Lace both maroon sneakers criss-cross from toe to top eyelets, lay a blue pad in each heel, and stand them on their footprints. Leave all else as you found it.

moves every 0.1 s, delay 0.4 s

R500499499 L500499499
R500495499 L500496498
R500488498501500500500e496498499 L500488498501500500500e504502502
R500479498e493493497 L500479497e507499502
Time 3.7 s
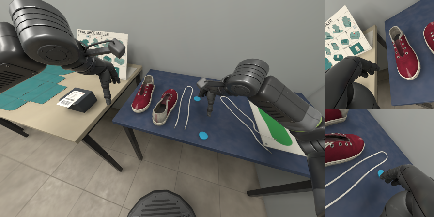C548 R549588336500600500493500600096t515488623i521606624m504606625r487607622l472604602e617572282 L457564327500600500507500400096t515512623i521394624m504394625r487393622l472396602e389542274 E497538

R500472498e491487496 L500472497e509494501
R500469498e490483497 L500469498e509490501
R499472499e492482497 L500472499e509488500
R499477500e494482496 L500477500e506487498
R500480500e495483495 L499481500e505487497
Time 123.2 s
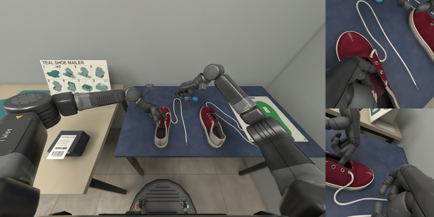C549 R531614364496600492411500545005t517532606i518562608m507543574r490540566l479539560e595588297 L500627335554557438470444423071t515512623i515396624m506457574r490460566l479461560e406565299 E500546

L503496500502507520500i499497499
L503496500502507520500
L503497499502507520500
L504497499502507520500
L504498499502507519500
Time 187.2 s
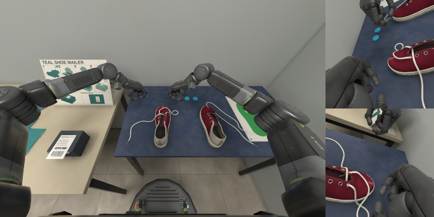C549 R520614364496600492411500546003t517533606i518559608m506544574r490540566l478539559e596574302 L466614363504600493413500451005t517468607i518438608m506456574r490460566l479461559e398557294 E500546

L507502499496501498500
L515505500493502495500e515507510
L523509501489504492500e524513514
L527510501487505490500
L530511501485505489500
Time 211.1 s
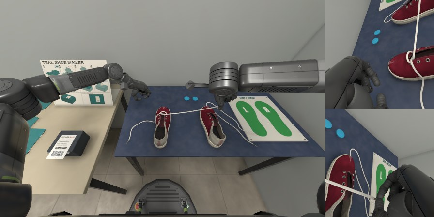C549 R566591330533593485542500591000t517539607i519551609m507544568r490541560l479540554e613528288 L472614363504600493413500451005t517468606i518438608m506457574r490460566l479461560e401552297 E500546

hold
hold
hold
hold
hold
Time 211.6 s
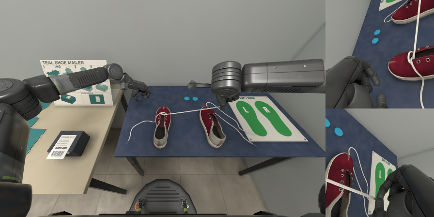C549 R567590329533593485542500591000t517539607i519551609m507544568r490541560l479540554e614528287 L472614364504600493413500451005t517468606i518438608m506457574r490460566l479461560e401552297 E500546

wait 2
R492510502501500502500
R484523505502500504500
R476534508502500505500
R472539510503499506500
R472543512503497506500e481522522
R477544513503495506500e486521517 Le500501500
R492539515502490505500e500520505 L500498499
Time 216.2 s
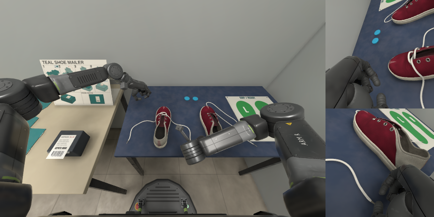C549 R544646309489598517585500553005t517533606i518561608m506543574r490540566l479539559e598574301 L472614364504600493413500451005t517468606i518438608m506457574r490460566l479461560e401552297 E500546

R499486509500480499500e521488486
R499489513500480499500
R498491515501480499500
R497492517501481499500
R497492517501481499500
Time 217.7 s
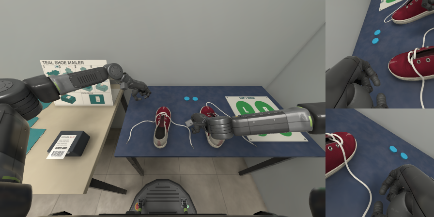C549 R541630328484599502498498600005t517533606i518561608m506543574r490540566l479539559e619551287 L472614364504600493413500451005t517468606i518438608m506457574r490460566l479461560e401553297 E500546

R497492516501480499500e498492501 Le501498501
R497492517500480498500e496489504
R497492517500480498500e492490507
R497492517500480499500e491490508
R497491517501480499500e491491509
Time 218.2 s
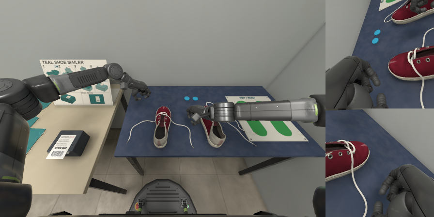C549 R539626336487599498465497594005t517533606i518561608m506543574r490540566l479539559e620546285 L472614363504600493413500451005t517468606i518438608m506457574r490460566l479461560e401552297 E500546

R497493516501481498500e490500510
R497493517500480498500
R496490517500480499500
R496493514500481499500
R497493513501482499500
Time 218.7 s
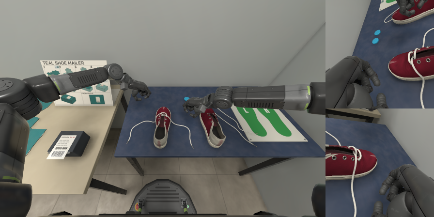C549 R538623345491599494435498576005t517533606i518561608m506543574r490540566l479539559e617541289 L472614364504600493413500451005t517468606i518438608m506457574r490460566l479461560e401552297 E500546

R498494509501487499500
R498496505500491500500
R498497503500494500500
R499497503500496500500
hold
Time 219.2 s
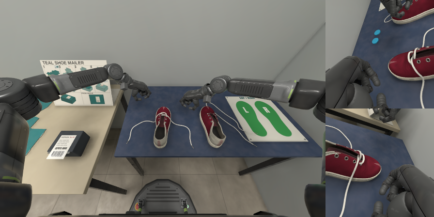C549 R536620354495600493415500553005t517533606i518561608m506543574r490540566l479539559e613547293 L472614364504600493413500451005t517468606i518438608m506457574r490460566l479461560e401552297 E500546

R500499500500499500500
R500499499
hold
hold
Lt500501501i500499502m500500501
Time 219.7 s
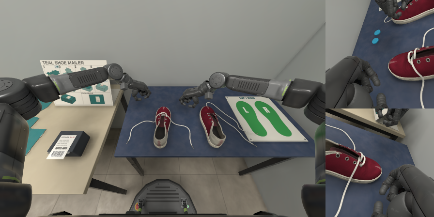C549 R536619355496600492411500546005t517533606i518561608m506543574r490540566l479539559e611550295 L472614364504600493413500451005t517468606i518438608m506457574r490460566l479461560e401552297 E500546

Lt501507508i498490511m499499511r500501505l500500501
Lt501520517i498475518m498490532r499499524l501502514
Lt501535516i501464514m497462547r496472550l499490538
Lt499533509i503471505m498440538r496439549l494458547
Lt498523501i505484499m499448519r498441529l491438529
Lt497511498i503492498r501459505l494448506
Lt498505498m501490499r501483498l499475494
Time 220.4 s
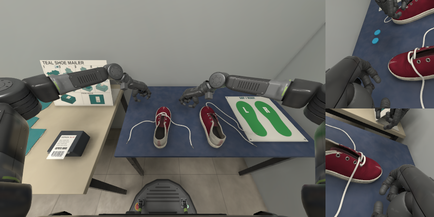C549 R536619355496600492411500545005t517533606i518561608m506543574r490540566l479539559e611550295 L472614364504600493413500451029t519481619i516420624m505454596r490462582l480463568e401552297 E500546

Ll501490495
Lt499502500l500494497
hold
hold
hold
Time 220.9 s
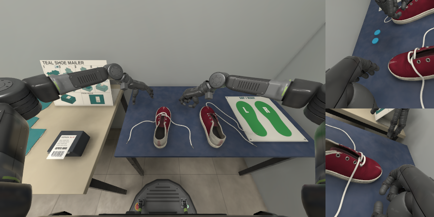C549 R536619355496600492411500545005t517533606i518561608m506543574r490540566l479539559e611550295 L472614364504600493413500451096t516511623i521394624m504395625r488395622l472401605e401552297 E500546

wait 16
R501500490498496500500 L511497491499500500500
R503502481495492501500 L522495483
R505503471491488502500e506507495 L528494480
R505504466489485503500e504508497 L524494483
R505504464488484503500 L514496489
R504505464488484502500
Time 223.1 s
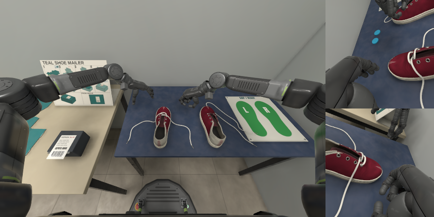C549 R536619354496600491410500544005t517533606i518561608m506543574r490540566l479539559e611550295 L473614363504600492413500451096t515513623i521394624m504394625r487394621l472395602e402552297 E500546

R504506463488484502500
R504509463488484503500
R505519462489485503500e500513499
R505530465491488502500
R503542472494492501500
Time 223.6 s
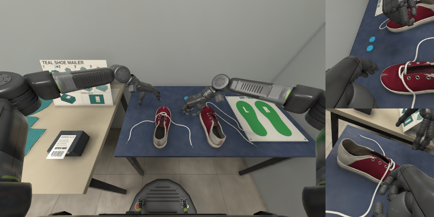C549 R539621338497596473402502521005t517533606i518561608m506543574r490540566l479539559e613554293 L482612356504600492413499451096t515513623i521394624m504394625r487393621l472395602e403548298 E500546

R502548480 L500499499
R501543487e496521500
R501532492e496513501
R501517495
hold
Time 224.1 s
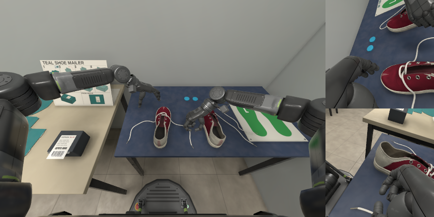C549 R541633320501590457400500498005t517533606i518561608m506543574r490540566l479539559e614562292 L482612357504600492413500451096t515513623i521394624m504394625r487393621l472395602e403549298 E500546

R500499499
hold
hold
hold
hold
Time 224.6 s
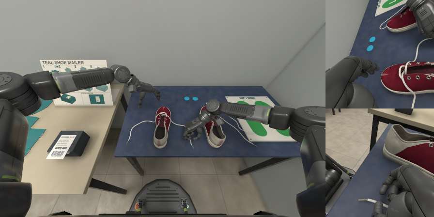C549 R542647316501590456400500497005t517533606i518561608m506543574r490540566l479539559e612569292 L482612356504600492413500451096t515513623i521394624m504394625r487393621l472395602e403549298 E500546

R499499500
hold
hold
R499499499
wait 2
R500507498
R500515498
R500516498
R500511499 L500499499
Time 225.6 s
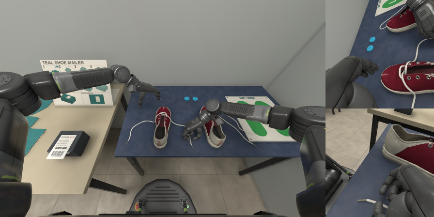C549 R542647317501590457400500497005t517533606i518561608m506543574r490540566l479539559e612569292 L482612356504600492413500451096t515513623i521394624m504394625r487393621l472395602e403549298 E500546

hold
R500501499
hold
Rt500505500i501495500
hold
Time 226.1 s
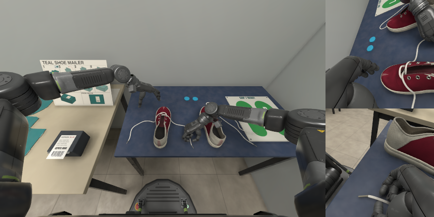C549 R542653316501590456400500497005t517533606i518561608m506543574r490540566l479539559e611572292 L482612356504600492413500451096t515513623i521394624m504394625r487393621l472395602e403549298 E500546

hold
Ri500495500
hold
Ri500495500
Rt500502500
Rt500503500
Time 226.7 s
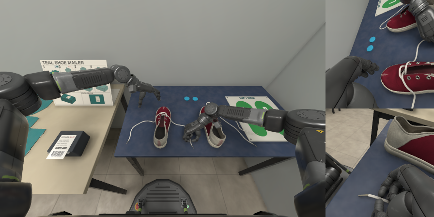C549 R542653316501590457400500497000t518537606i519557608m506543574r490540566l479539559e611572292 L482612356504600492413500451096t515513623i521394624m504394625r487393621l472395602e403549298 E500546

Rt500504500i501496499
Rt500504500i501495499
Rt500504500
Rt500502498i500497498
Rt500505497i501495496m500500497r500500498l500500498
Rr500500497
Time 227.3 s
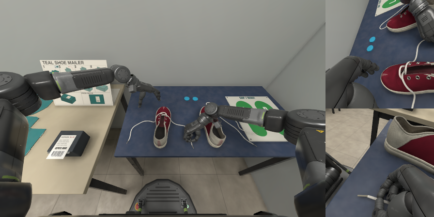C549 R542653317501590457400500497000t518539607i519552608m506543574r490540566l479539559e611572293 L482612356504600492413500451096t515513623i521394624m504394625r487393621l472395602e403549298 E500546

Rm500500497l501500497
Rm500500497r500500497
Rm500500497r500500497l501501498
Rm500500497l500500498
Rm500500497r499500497l500500498
Rm500500497r499501498l500500498
R499490499500502500500m500500497
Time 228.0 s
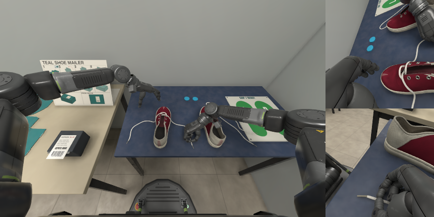C549 R542653317501590457400500497000t518539607i520551608m506544571r491540562l479539556e611572292 L482612356504600492413500451096t515513623i521394624m504394625r487393621l472395602e403549298 E500546

R499478500500503499500m500501498r500501499l500501499 L500498499501501499500
R498473502502508498500t500504498i500496497r500501499l500501499 L500498499
R497477503504513496500m500500501r500501500l500501500e512479494
R497483503504517494500m500500502r500501501l500500501
R496487504504518494500i501496498
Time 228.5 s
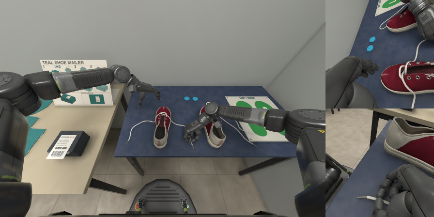C549 R542651316501590456400500499000t518539607i520551608m506544565r490541559l479540553e611572292 L482612356504600492413500451096t515513623i521394624m504394625r487393621l472395602e403549298 E500546

R496489505505519494500m500500502r500500501l501499501
R496490504505519494500r500500501
R496490504505519494500
R496490504505519494500e500477500
R496490504505519494500e499476501
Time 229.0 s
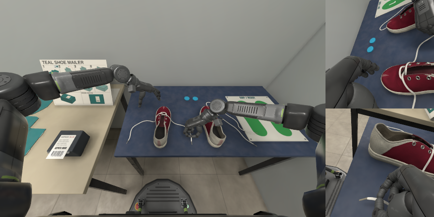C549 R540642318498593462403508523000t518539607i519552609m506544566r490542559l478541554e617562289 L483612356505600493412501452096t515513623i521394624m504394625r487393621l472395602e403549298 E500546

R495489504505518494500e500481500
R495490503504519494500e501490499
R496489504505519494500e502496498
R496490505505519494500
R496490505505519494500l500500501
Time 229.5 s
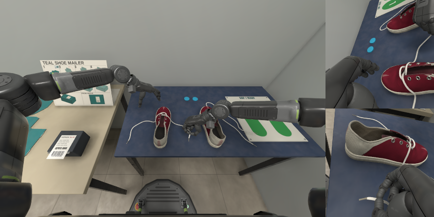C549 R539638321497596471417514554000t518539607i520552609m506544567r490542560l479540554e619552288 L483612357505600493412501452096t515513623i521394624m504394625r487393621l472395602e403549298 E500546

R495489505505519494500
R495490505505519494500
R495490505505519494500
R495490504505519494500
R495490504505519494500
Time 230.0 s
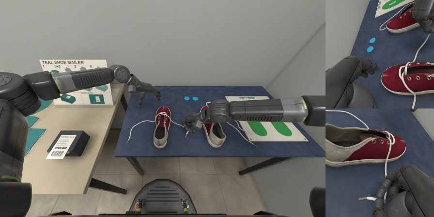C549 R537633324499598480440516578000t518539607i520552609m506544567r490542560l479540555e619549288 L483612356505600493412501452096t515513623i521394624m504394625r487393621l472395602e403549298 E500546

R494490505505519494500
R494490506505519495500e478495518
R494490506505519494500e476495519
R493490507505519494500e472496520
R491491509505518494500
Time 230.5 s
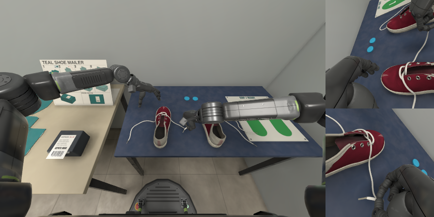C549 R534628327504599488470513594000t518539607i520552609m506544567r490542560l479540555e614550292 L483612357505600493412501452096t515513623i521394624m504394625r487393621l472395602e403549298 E500546

R489492513505518494500
R487492517504518494500
R481496525503514495500
R474500535502509497500e458503518
R474503536502504499500e463504514
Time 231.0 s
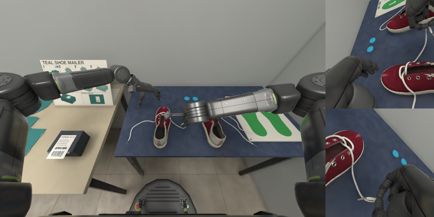C549 R531624331510599494502505600000t518539607i520552609m506544567r490542560l479540555e602548301 L483612357505600493412501452096t515513623i521394624m504394625r487393621l472395602e403549298 E500546

R478503530
R488502518501500500500
Ri500496497
R500499500
hold
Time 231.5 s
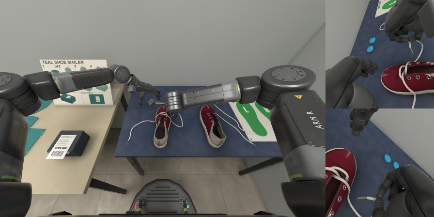C549 R520624346515599496521501598000t518539607i520552609m506544567r490542560l479540555e583549310 L483612356505600493412501452096t515513623i521394624m504394625r487393621l472395602e403549298 E500546

hold
hold
hold
R502499499
hold
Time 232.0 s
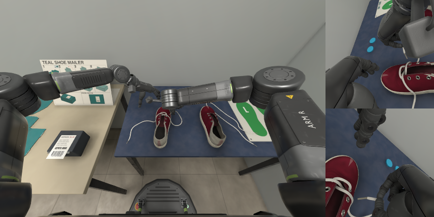C549 R518624349515599496521500598000t518539607i519552609m506544567r490542560l479540555e579550311 L483612356505600493412501452096t515513623i521394624m504394625r487393621l472395602e403549298 E500546

hold
hold
hold
hold
hold
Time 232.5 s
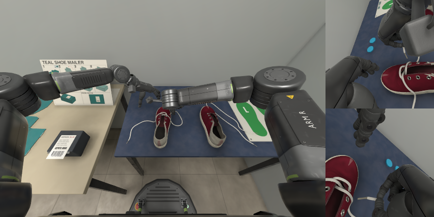C549 R518624349515599497521500598000t518539607i519552609m506544567r490542560l479540555e580550311 L483612356505600493412501452096t515513623i521394624m504394625r487393621l472395602e403549298 E500546

hold
hold
hold
hold
hold
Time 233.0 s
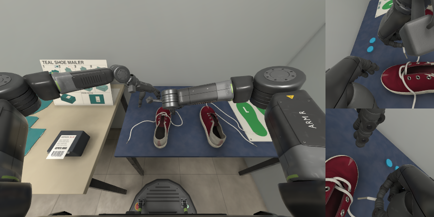C549 R518624349515599497521500598000t518539607i519552609m506544567r490542560l479540555e580550311 L483612356505600493412501452096t515513623i521394624m504394625r487393621l472395602e403549298 E500546

hold
hold
hold
hold
hold
hold
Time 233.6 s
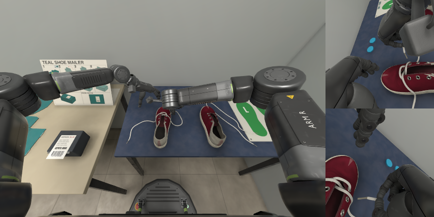C549 R518624349515599497521500598000t518539607i519552609m506544567r490542560l479540555e580550311 L483612356505600493412501452096t515513623i521394624m504394625r487393621l472395602e403549298 E500546

R497501498
R494502498
R493503497
R493502497
hold
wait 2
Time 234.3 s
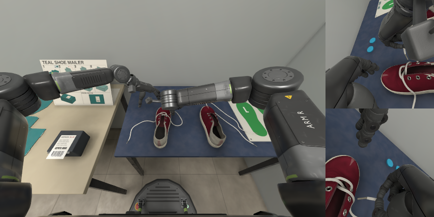C549 R517625349515599496521500598000t518539607i519552609m506544567r490542560l479540555e579551311 L483612356505600493412501452096t515513623i521394624m504394625r487393621l472395602e403549298 E500546

hold
R500499499
hold
hold
hold
